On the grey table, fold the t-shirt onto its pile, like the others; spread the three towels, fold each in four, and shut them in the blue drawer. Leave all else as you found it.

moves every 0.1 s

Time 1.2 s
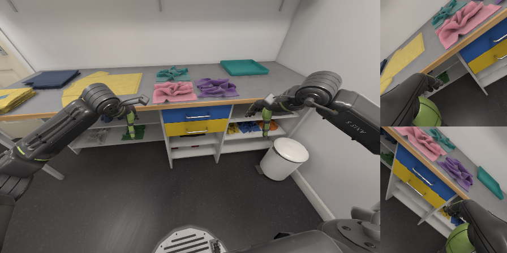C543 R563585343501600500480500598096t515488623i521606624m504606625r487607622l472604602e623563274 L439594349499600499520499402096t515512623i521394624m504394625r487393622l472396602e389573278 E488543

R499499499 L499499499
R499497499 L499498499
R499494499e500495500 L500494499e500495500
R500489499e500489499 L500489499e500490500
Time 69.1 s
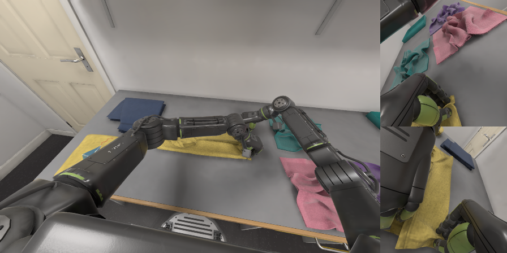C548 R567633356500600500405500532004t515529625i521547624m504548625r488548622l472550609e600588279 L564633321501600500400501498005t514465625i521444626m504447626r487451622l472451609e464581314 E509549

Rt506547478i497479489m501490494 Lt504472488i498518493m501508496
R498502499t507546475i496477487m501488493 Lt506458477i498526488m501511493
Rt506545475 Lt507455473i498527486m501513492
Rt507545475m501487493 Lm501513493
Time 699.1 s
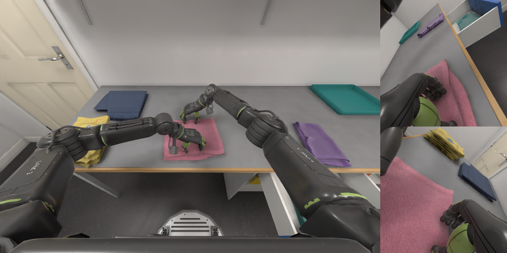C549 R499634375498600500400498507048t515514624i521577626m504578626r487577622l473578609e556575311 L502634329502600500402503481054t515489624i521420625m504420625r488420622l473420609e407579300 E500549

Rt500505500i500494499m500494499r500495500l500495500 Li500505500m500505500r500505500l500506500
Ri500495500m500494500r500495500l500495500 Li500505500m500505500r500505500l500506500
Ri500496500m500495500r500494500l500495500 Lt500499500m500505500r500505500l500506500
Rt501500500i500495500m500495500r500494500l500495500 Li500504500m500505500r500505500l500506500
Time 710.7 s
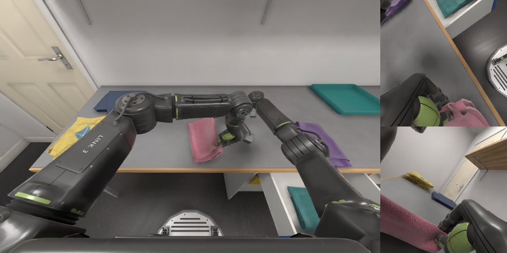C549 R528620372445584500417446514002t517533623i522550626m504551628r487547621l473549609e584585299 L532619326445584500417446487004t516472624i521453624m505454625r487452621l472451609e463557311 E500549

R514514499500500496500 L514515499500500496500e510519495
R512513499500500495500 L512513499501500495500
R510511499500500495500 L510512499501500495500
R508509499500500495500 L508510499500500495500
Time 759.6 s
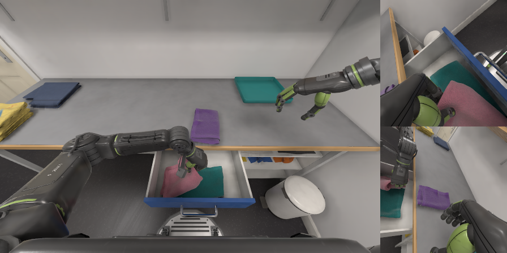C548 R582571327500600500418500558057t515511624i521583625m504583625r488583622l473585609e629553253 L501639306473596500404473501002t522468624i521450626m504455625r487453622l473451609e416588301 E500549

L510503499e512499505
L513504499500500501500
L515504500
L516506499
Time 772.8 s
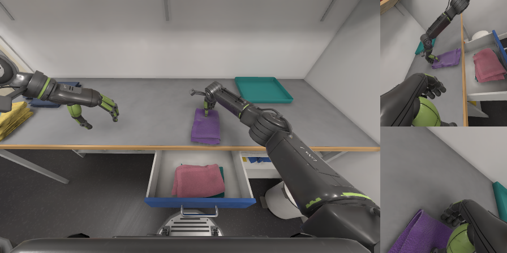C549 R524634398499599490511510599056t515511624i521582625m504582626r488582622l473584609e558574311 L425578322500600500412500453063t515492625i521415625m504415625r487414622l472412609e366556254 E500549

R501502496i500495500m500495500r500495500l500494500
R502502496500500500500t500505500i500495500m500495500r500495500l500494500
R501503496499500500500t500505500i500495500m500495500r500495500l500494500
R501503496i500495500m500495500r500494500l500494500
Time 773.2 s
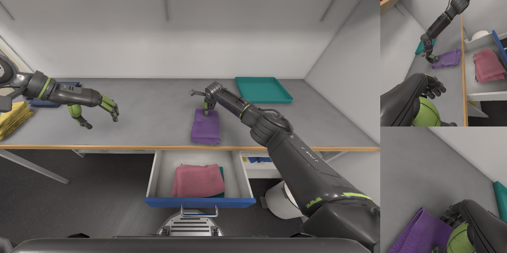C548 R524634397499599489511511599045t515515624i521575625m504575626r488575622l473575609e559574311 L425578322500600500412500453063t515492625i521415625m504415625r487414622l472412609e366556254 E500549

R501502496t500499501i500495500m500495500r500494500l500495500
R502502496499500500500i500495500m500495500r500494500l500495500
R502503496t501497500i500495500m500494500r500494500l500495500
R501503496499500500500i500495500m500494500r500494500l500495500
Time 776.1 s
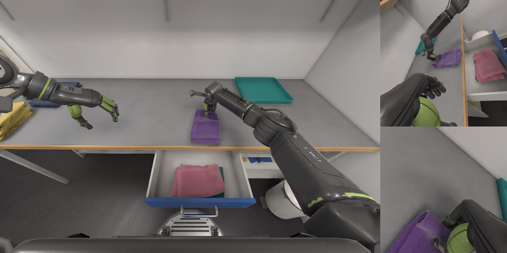C548 R523634393498599484511516598005t516527624i521547625m503547625r487547622l472549609e562574311 L425578322500600500412500453063t515492625i521415625m504415625r487414622l472412609e366556254 E500549

R502495498
R501492497502500500500
R501488497503500500500
R501484496
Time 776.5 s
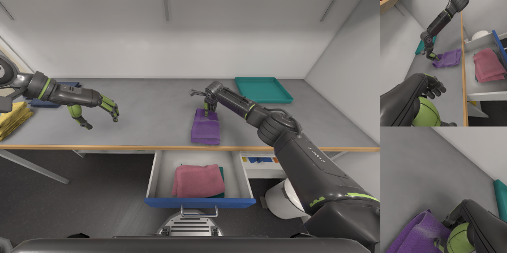C549 R523631392499599487511513599004t516528624i521547625m503547626r487547621l472549609e565573310 L425578322500600500412500453063t515492625i521415625m504415625r487414622l472412609e366556253 E500549

R501481495502500500500
R500479494503500500500
R500478492
R500476490502500500500
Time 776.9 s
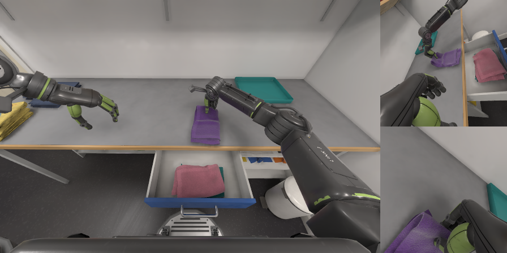C549 R523623390499600490511510599004t516528624i521547625m503547626r487547621l472549609e570571310 L425578322500600500412500453063t515492625i521415625m504415625r487414622l472412609e366556253 E500549

R500475489502500499500
R500475487502500499500
R500475486e511489499
R500477487501500500500e509488500
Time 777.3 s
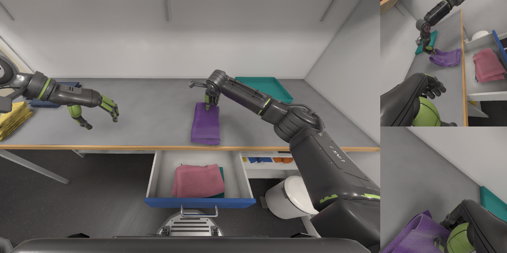C549 R523612385500600494511506599004t516528624i521548625m503547626r487547621l472549609e576567309 L425578322500600500412500453063t515492625i521415625m504415625r487414622l472412609e366556253 E500549

R500480489
R500488493
R500496497500500501500
hold
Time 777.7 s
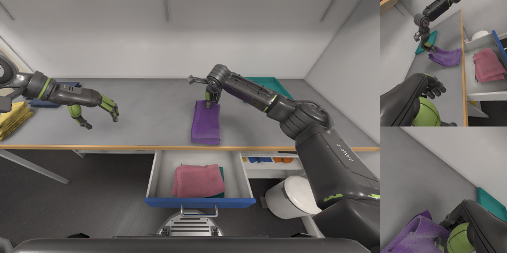C549 R522607382500600495511505599004t516528624i521548625m503547626r487547621l472549609e578565309 L425578322500600500412500453063t515492625i521415625m504415625r487414622l472412609e366556254 E500549

hold
hold
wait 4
R501494496
R500488492501500500500
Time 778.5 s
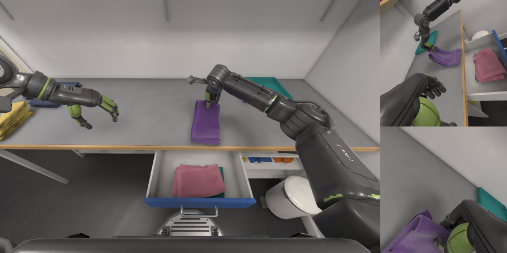C549 R522607381499600495511506599004t516528624i521548625m503547626r487547621l472549609e578565309 L425578322500600500412500453063t515492625i521415625m504415625r487414622l472412609e366556253 E500549

R500485489
R501486489501500500500
R500485489501500500500
R500485488501499499500
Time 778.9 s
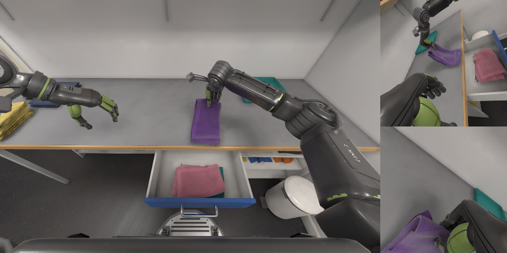C549 R522601377500600497511503599004t516528624i521548625m503547626r487547621l472549609e581563308 L425578322500600500412500453063t515492625i521415625m504415625r487414622l472412609e366556253 E500549

R500485487501499500500
R500484487501500500500
R500483486502500500500
R500482485502499500500
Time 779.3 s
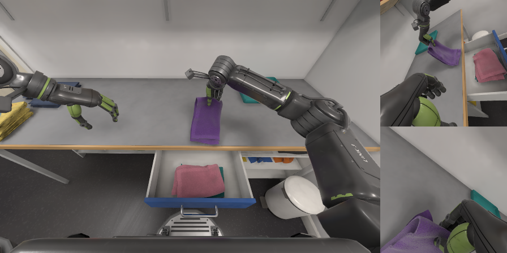C549 R521594372500600499510501600004t516528624i521548625m503547626r487547621l472549609e583561307 L425578322500600500412500453063t515492625i521415625m504415625r487414622l472412609e366556253 E500549

R501481485501498500500
R501480485500497500500
R501479483499496500500
R501479483499496500500e506488498
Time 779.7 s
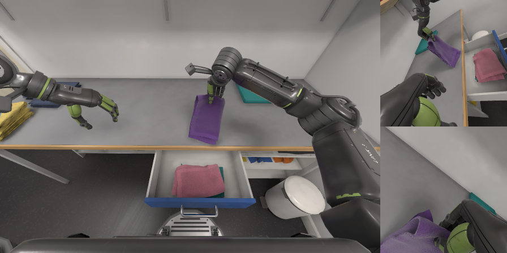C549 R521586365500600500506500600004t516529624i521548625m503548626r487547621l472549609e586557307 L425578322500600500412500453063t515492625i521415625m504415625r487414622l472412609e366556253 E500549

R501482482500496500500
R501486482500495500500
R502492481499491500500
R503496481499485500500
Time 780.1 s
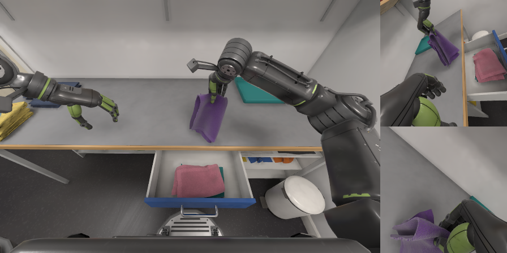C549 R521580358500600500496500600004t517529624i521548625m503547626r487547621l472549609e590555305 L425578322500600500412500453063t515492625i521415625m504415625r487414622l472412609e366556254 E500549

R505498480499482500500
R507498480499482500500
R507498479499482500500
R508498479499482500500
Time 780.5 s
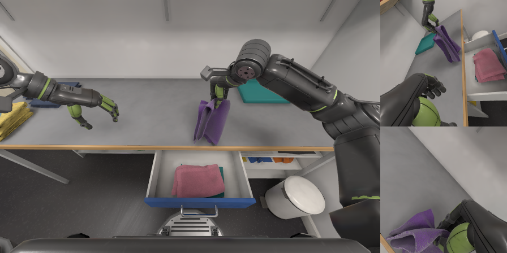C549 R524580349501600499469502595004t518529624i521548625m503547626r487547621l472549609e598556300 L425578322500600500412500453063t515492625i521415625m504415625r487414622l472412609e366556254 E500549

R509498479499481500500
R509499479499481500500
R509499478499482500500
R509499478499481500500e515498486
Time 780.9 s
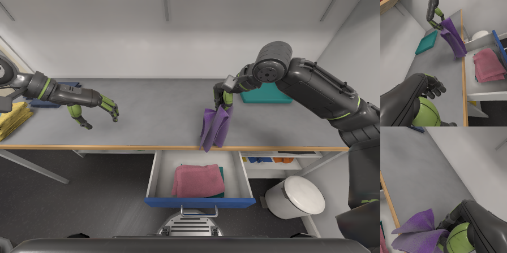C549 R527580340502600498444503583003t519529624i521549625m503547626r487547621l472549609e606558294 L425578322500600500412500453063t515492625i521415625m504415625r487414622l472412609e366556254 E500549

R509498478499481499500e514499487
R509499477499482499500e513502487
R509500475499482500500t502544477
R509499474499481500500
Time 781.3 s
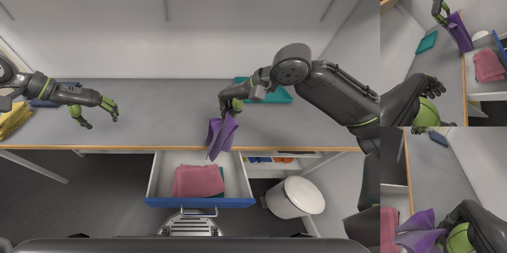C548 R531579330503600498423504564003t520530624i521549625m503546626r487547621l472549609e612558287 L425578322501600500412500453063t515492625i521415625m504415625r487414622l472412609e366556254 E500549

R510500472499481499500
R510500472500482499500
R509500473500482499500
R509500474499483499500
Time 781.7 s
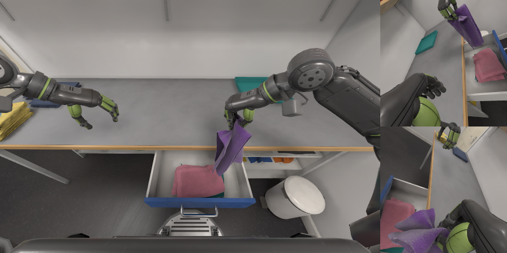C548 R534580318505600499408505539002t522530624i521549625m503546625r487547621l472549609e617559281 L425578322500600500412500453063t515492625i521415625m504415625r487414622l472412609e366556254 E500549

R509501476499483499500 L501499499
R508502479499483499500
R507502483499483499500
R506502487500484499500
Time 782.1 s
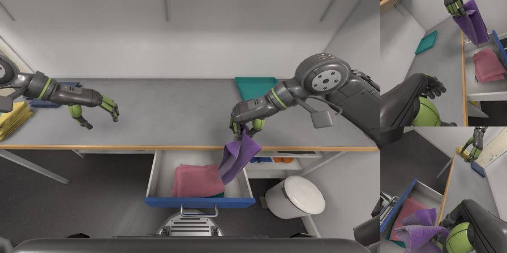C548 R538581309506600499401506514002t523531624i521550625m503545625r487547621l472549609e619560277 L425578322500600500412500453063t515492625i521415625m504415625r487414622l472412609e366556254 E500549

R505502491500488500500
R505503494499492500500
R504507496499496499500
R503510497t498542478
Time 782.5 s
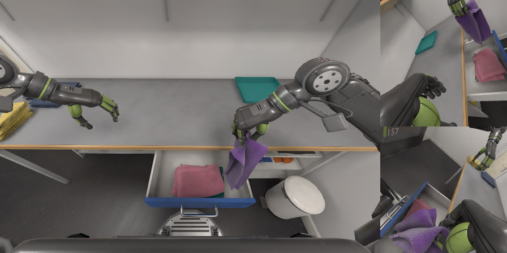C548 R540583307507600500400507501001t524531624i521550625m503545625r487547621l472549609e620562276 L425578322500600500412500453063t515492625i521415625m504415625r487414622l472412609e366556254 E500549

R503513498
R503516498
R503518498
R502519498e504503492
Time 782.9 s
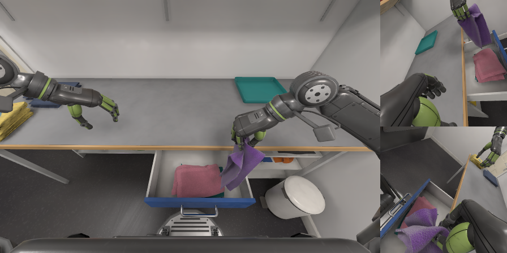C548 R541590306507600499400507501001t524531624i521550625m503545625r487547621l472549609e622564273 L425578322500600500412500453063t515492625i521415625m504415625r487414622l472412609e366556254 E500549

R502518498501499500500e504502492
R502518499
R502518499500500500500
R501516499
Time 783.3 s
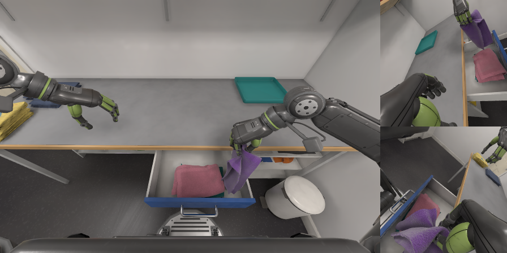C548 R541599306507600500400507501001t524531624i521550625m503545625r487547621l472549609e623566269 L425578322500600500412500453063t515492625i521415625m504415625r487414622l472412609e366556254 E500549

R501509499
hold
hold
hold
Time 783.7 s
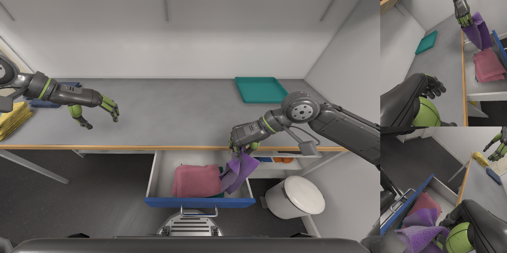C548 R542602306507600500400507501001t524531624i521550625m503545625r487547621l472549609e623566269 L425578322500600500412500453063t515492625i521415625m504415625r487414622l472412609e366556254 E500549

hold
hold
hold
hold
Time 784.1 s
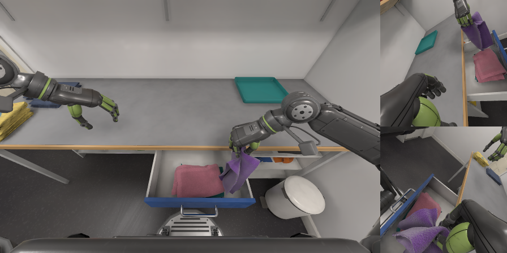C548 R542602306507600500400507501001t524531624i521550625m503545625r487547621l472549609e623566269 L425578322500600500412500453063t515492625i521415625m504415625r487414622l472412609e366556254 E500549

hold
hold
hold
hold
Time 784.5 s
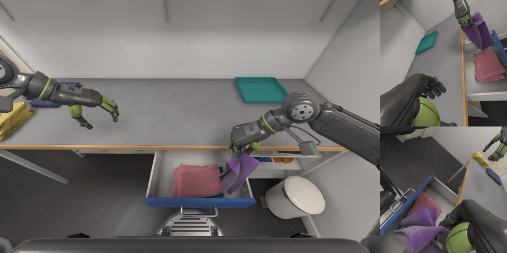C548 R542601306507600500400507501001t524531624i521550625m503545625r487547621l472549609e623566269 L425578322500600500412500453063t515492625i521415625m504415625r487414622l472412609e366556254 E500549

hold
hold
hold
hold
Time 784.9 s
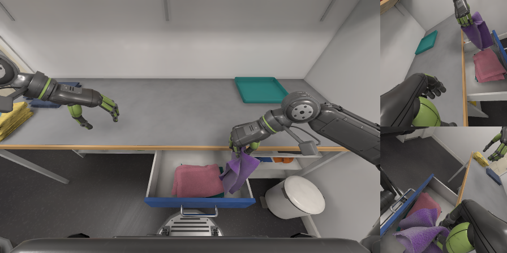C548 R542601306507600500400507501001t524531624i521550625m503545625r487547621l472549609e623566269 L425578322500600500412500453063t515492625i521415625m504415625r487414622l472412609e366556254 E500549

hold
hold
hold
hold
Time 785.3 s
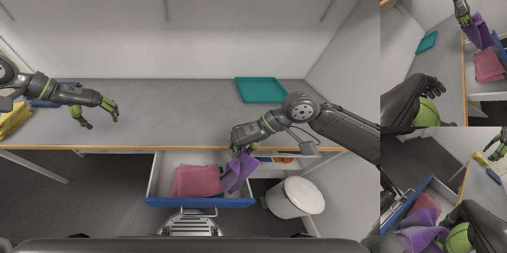C548 R542601306507600500400507501001t524531624i521550625m503545625r487547621l472549609e623566269 L425578322500600500412500453063t515492625i521415625m504415625r487414622l472412609e366556254 E500549

hold
hold
hold
hold
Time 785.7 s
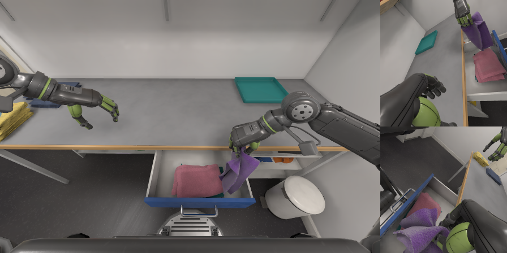C548 R542601306507600500400507501001t524531624i521550625m503545625r487547621l472549609e623566269 L425578322500600500412500453063t515492625i521415625m504415625r487414622l472412609e366556254 E500549

hold
hold
hold
hold
hold
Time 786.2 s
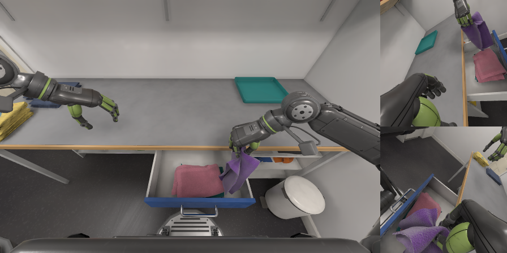C548 R542601306507600500400507501001t524531624i521550625m503545625r487547621l472549609e623566269 L425578322500600500412500453063t515492625i521415625m504415625r487414622l472412609e366556254 E500549

R495500499
R490501499500500501500
R489503499
R492504500
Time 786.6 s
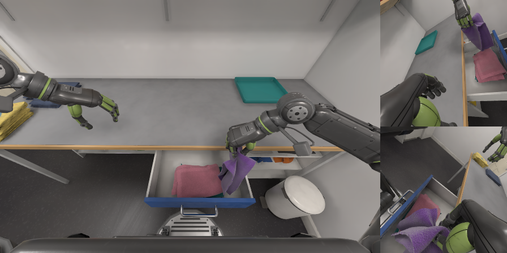C548 R538602306506600500400506501001t524531624i521550626m503545625r487547621l472549609e622568271 L425578322500600500412500453063t515492625i521415625m504415625r487414622l472412609e366556254 E500549

R496506499
R499508499
R502509499
R504509499500500499500
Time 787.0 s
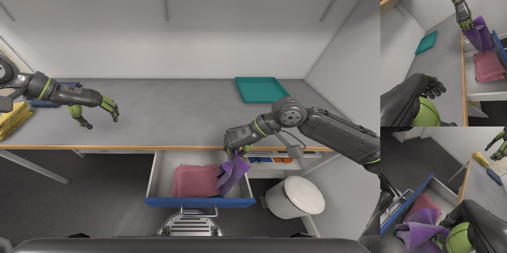C548 R537606306506600500400506501001t524531624i521550626m503545625r487547621l472549609e621569271 L425578322500600500412500453063t515492625i521415625m504415625r487414622l472412609e366556254 E500549

R508506499500500498500
R512502499501500497500
R518500499501500497500
R522500499500500497500
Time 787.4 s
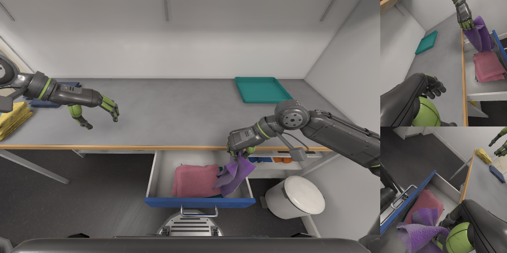C548 R543608306510600500400510501001t524531624i521550625m503545625r487547621l472549609e623568268 L425578322500600500412500453063t515492625i521415625m504415625r487414622l472412609e366556254 E500549

R521500499500500497500
R517502499500500497500
R510507499500500497500
R504511499500500497500
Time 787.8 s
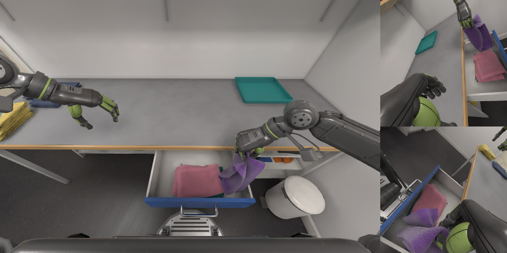C548 R550610306514599500401514501001t523531624i521550625m503545625r487547621l472549609e625567264 L425578322500600500412500453063t515492625i521415625m504415625r487414622l472412609e366556254 E500549

R501515500500500497500
R500516500500500497500
R497511499m502490493
R492505499500500498500
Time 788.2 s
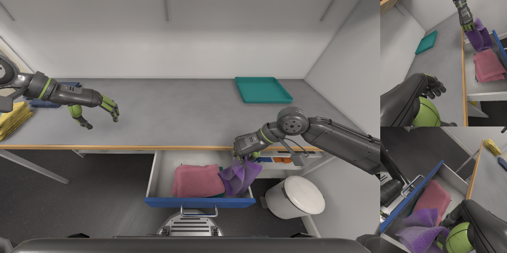C548 R550616306517598500402517501001t523531624i521550625m504545625r487547621l472549609e624569265 L425578322500600500412500453063t515492625i521415625m504415625r487414622l472412609e366556254 E500549

R485502499
R479501499500499498500
R477501499
R477501499500500498500e487506521
